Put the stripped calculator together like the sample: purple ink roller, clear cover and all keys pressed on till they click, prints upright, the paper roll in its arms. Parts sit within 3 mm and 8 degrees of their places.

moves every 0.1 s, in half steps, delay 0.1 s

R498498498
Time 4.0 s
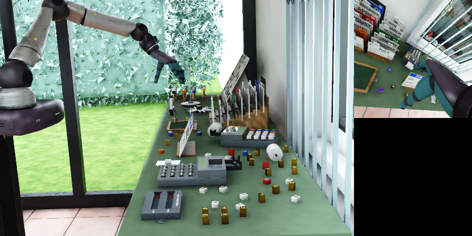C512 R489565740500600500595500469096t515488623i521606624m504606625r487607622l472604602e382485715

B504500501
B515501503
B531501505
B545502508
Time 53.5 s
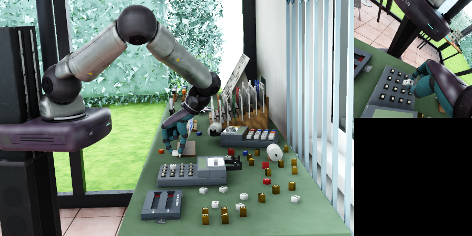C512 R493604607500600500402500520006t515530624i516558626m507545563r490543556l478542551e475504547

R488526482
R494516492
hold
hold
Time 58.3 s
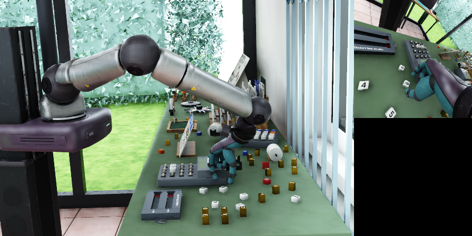C512 R528616575499600500429500571025t515519625i515575625m506543574r490540566l478539560e476522538

R498514500t500506500i500496500
R498528500
R496536500i500496500
R496534500t500505500i500496500
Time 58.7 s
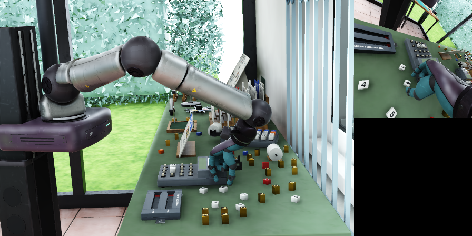C512 R528620575499600500430500571018t515524625i516572625m506543574r490540566l478539560e477524539

R496522500t500504500i500496500
R498512500t500505500i500496500
Rt499505500i499496500
Ri499496500
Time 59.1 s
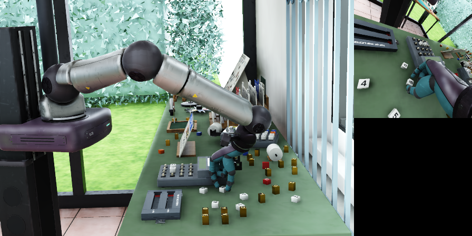C512 R528622575499600500429500571012t515529625i516568625m506543574r490540566l478539560e477526539

Rt500504500i500496500
Rt500505500i500495500
Rt500505500i500495500
Rt500501500i500499500
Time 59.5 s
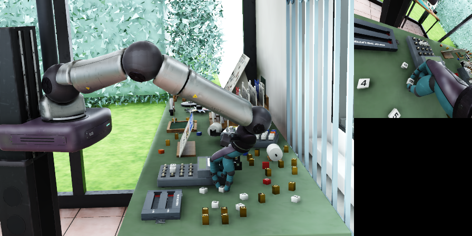C512 R528623575499600500429500571005t515533625i515564626m506543574r490540566l478539560e477526539

Rt501505498i501495498r500500499l500500499
Rt501509497i501491497m500500497r500500497l501500497
R498496502t501512496i501488496
R498482502t501508498i501493498m500500497r500500497l501501497
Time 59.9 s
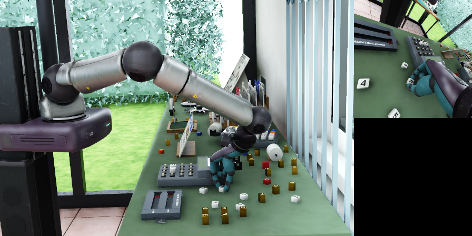C512 R528623575499600500429500571004t515534624i515563625m506544572r490540564l479539558e477526539

R494462504500504500500t501504499i501496499m500500497r500500497l501500497
R480428518500514500500t500504499m500500497
R459404533500530500500m500500497r500501498l500501498
R433404559500552498500
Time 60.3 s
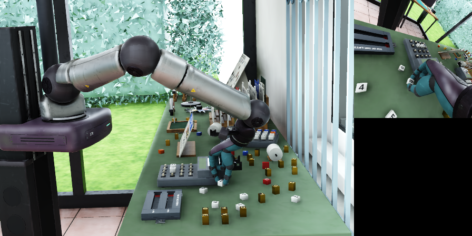C512 R527616576499600500432500573004t515534625i516563625m506544569r490540561l479539555e476523538

R408424580500570500500
R394452594500582500500t500506498i500494498m500500499r500501499
R388474598502588500500t501507498i501493498m500501498l500500499
R392494594502584500500t501509497i501492498m500501497r500501498l500501498
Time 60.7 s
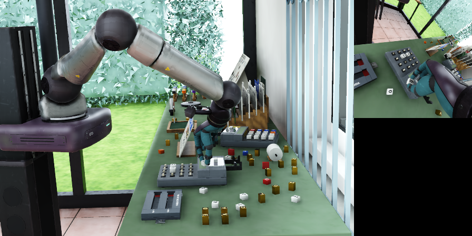C512 R512605590500600499467501594004t515534624i515563625m506544567r490541559l479540554e460502533

R402508582502576500500t501510497i501491498
R429520563502556500500t501511497i501490497m500500498r499501498
R453528539502536500500i501489497m500500498r499501498l500501499
R476522522502518500500t501509497i501491497
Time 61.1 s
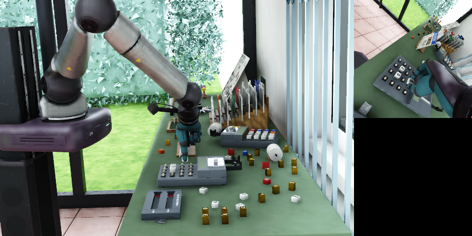C512 R499607601500600500501500600004t515534624i515563625m506545564r490542557l478542552e452495534

R488514508t501505498i501494498
Rt501504499i501496499m500500502r500500501l501499501
Rr500500502
Rm500499503l501499502
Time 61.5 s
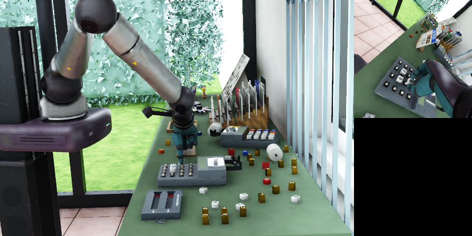C512 R498609602500600500504500600005t515534624i516563625m506545564r490542558l479541552e452496533

Rt500505499r500500501
R498502500t500506498i500494498
R498510500500504500500t500507498i500493498
R498522500500506500500i501492498m500501499r500500499l500500499
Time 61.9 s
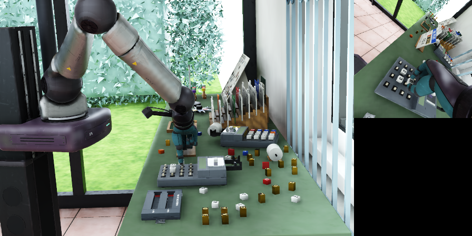C512 R498609602500600500504500600004t515534624i515563625m506544566r490542559l479541553e452496533

R498528500t501507498
R498528500m500501498r500501498
R498526500
R498522502
